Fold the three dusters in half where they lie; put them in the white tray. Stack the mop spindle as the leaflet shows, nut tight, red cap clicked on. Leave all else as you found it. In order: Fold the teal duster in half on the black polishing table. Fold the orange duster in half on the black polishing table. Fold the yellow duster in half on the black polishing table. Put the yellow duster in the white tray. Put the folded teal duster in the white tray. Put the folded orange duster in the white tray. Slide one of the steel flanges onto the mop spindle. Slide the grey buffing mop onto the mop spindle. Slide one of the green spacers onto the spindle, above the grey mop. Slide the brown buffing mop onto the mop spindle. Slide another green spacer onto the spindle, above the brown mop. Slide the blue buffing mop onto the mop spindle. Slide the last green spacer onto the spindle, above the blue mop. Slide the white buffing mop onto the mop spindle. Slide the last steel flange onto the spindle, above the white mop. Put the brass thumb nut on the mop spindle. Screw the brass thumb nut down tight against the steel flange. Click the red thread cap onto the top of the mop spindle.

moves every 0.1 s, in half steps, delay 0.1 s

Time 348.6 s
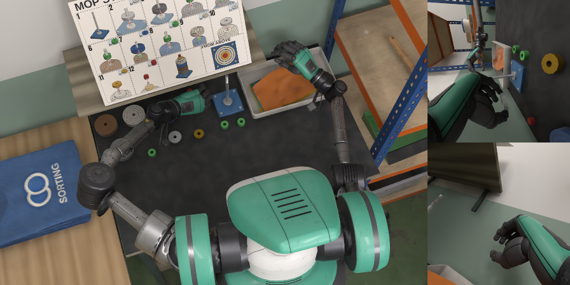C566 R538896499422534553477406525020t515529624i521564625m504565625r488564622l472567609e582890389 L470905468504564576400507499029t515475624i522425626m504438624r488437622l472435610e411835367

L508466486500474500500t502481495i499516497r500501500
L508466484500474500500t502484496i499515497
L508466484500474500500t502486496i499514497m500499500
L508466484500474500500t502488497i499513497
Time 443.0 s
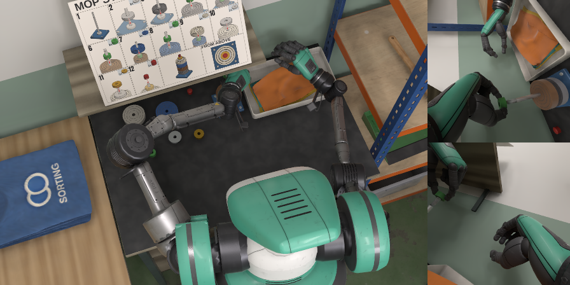C566 R538896499422534553477406525020t515529624i521564625m504565625r488564622l472567609e582890388 L496883473454565561421501439010t515471624i515435625m507455563r490457556l478458551e437814385

L500504500498500499500
hold
hold
hold
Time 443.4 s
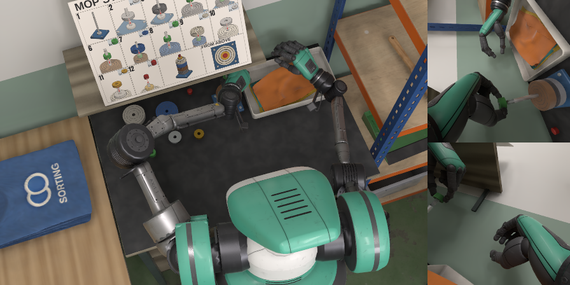C566 R538896499422534553477406525020t515529624i521564625m504565625r488564622l472567609e582890388 L496884473454565560421501439010t515471624i515435625m507455563r490457556l478458551e437814385

L501506498503500503500
L501514498505500503500
L501522498505500503500
L500524500505500503500
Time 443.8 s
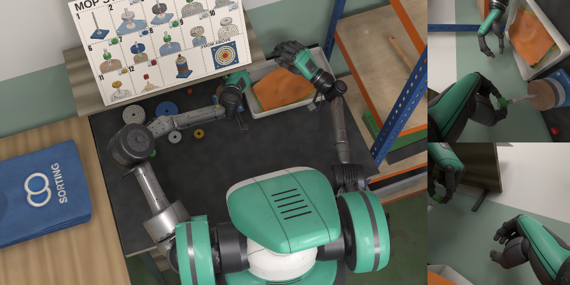C566 R538896499422534553477406525020t515529624i521564625m504565625r488564622l472567609e582890388 L496886473453563562421501439010t515471624i515435625m507455563r490457556l478458551e437816386

L500530500503500503500e508512508
L500532500e508514508
L501536498
L501540498
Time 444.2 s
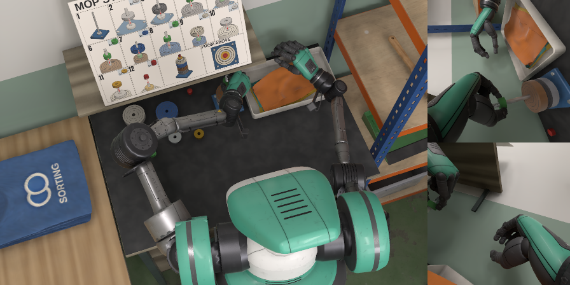C566 R538896499422534553477406525020t515529624i521564625m504565625r488564622l472567609e582890388 L496892473452561563421500439010t515471624i515435625m507455563r490457556l478458551e438820388

L500540500
L500540500
L500536500
L498528499e493536502
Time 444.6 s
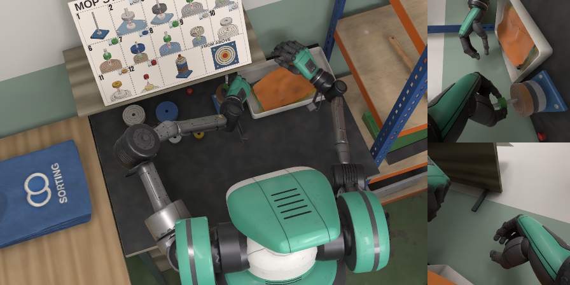C566 R538896499423534553476406525020t515529624i521564625m504565625r488564622l472567609e582890388 L496901473452561563421500439010t515471624i515435625m507455563r490457556l478458551e439826390

L498516499e492528500
L498506499e494512498
hold
hold
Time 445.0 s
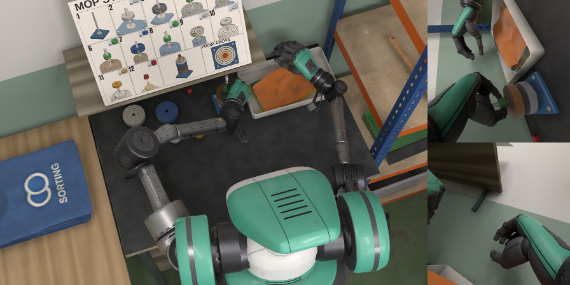C566 R538896499422534553476406525020t515529624i521564625m504565625r488564622l472567609e582890388 L495904473452561563421501439010t515471624i515435625m507455563r490457556l478458551e438830389

L500502500
L500506500
L501508498
L501510498
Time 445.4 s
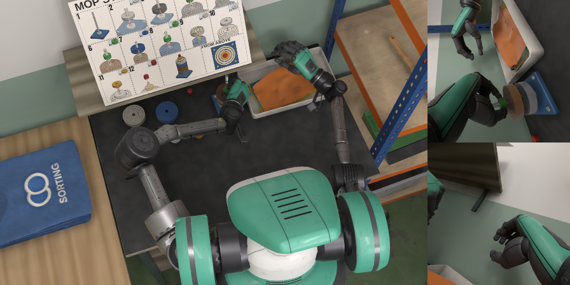C566 R538896499422534553477406525020t515529624i521564625m504565625r488564622l472567609e582890388 L495905473452561563421501439010t515471624i515435625m507455563r490457556l478458551e438831390

L500510500
L500508500
L500506500
L500498500
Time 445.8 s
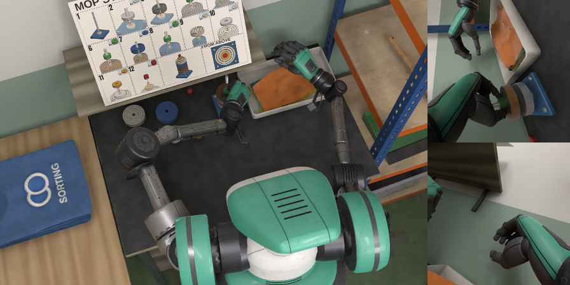C566 R538896499422534553477406525020t515529624i521564625m504565625r488564622l472567609e582890388 L495906473452561563421501439010t514471624i515435625m507455563r490457556l478458551e438832390

hold
hold
hold
hold
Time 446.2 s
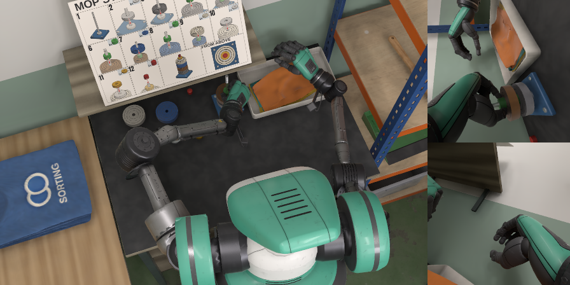C566 R538896499422534553477406525020t515529624i521564625m504565625r488564622l472567609e582890388 L496906473452561563421501439010t515471624i515435625m507455563r490457556l478458551e438832390

hold
Lt500492498i501508498
Lt500498500i500502500
Lt500501500i500499500
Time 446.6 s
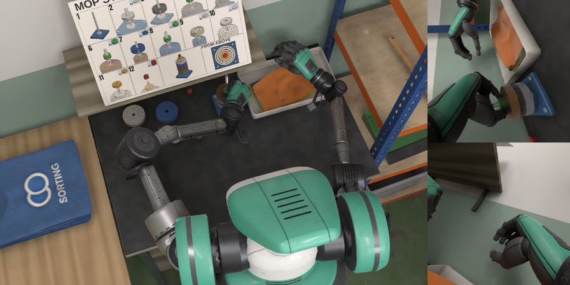C566 R538896499422534553477406525020t515529624i521564625m504565625r488564622l472567609e582890388 L495906473452561563421501439011t515471624i515435625m507455563r490457556l478458551e438832390

Lt500501500i500499500
Lt500502500i500498500
Lt500502500i500498500
Lt500508500i500493500m500501503r500501502l500501501
L501500498t500513500i500488500m500501507r500504504l501502505
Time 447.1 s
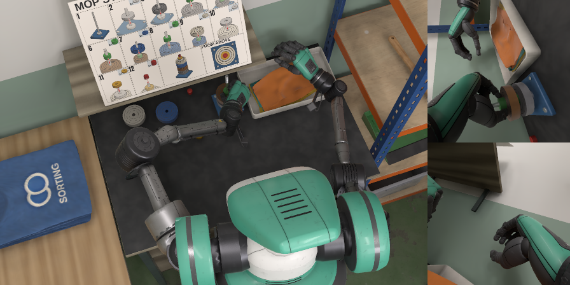C566 R538896499422534553477406525020t515529624i521564625m504565625r488564622l472567609e582890388 L495906473452561563421501439015t514474624i515432625m507455563r490457556l478458551e438832390

Lt500516500i500483500m500502507r500501505l500501503
Lt500517500i500482500m499500506r500501503l501501505
Lt501518500i500482500m499500504r500499504l501501504
Lt501517500i500484499m500500503
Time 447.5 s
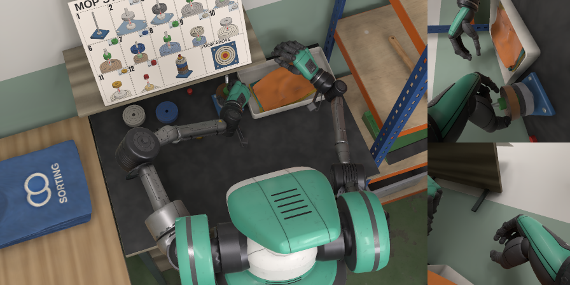C566 R538896499422534553477406525020t515529624i521564625m504565625r488564622l472567609e582890388 L496906473452561563421501439045t514494625i515411625m506457572r490459561l478460556e438832390

Lt500513499i500489499m500500502r500500503l500500502
Lr500500502l500500501
hold
Lt500501500r500501501
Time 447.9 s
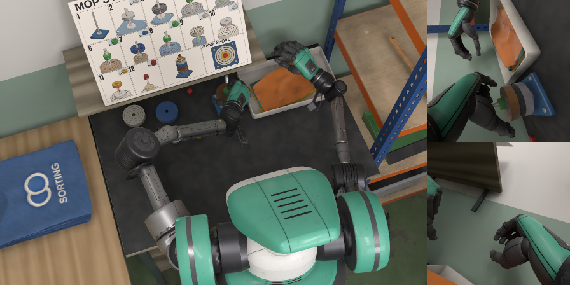C566 R538896499422534553477406525020t515529624i521564625m504565625r488564622l472567609e582890388 L496906473452561563421501439068t515510624i515397624m506457574r490459565l478461559e438832390

Lr500501501
hold
Lr500500501
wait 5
L503498497
L511492489
L518488478
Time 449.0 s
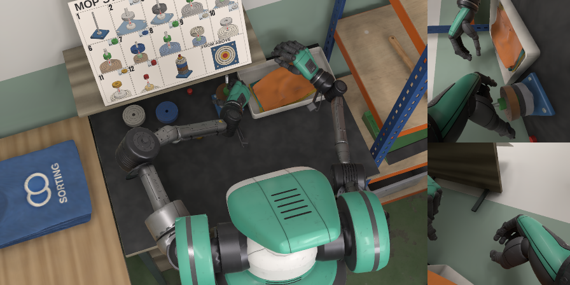C566 R538896499422534553476406525020t515529624i521564625m504565625r488564622l472567609e582890388 L496906472452561563421501439068t515510624i515397624m506457574r490460566l478461559e438832390

L518484470500498500500
L516484465
L513484460500496500500
L513484458e501486498
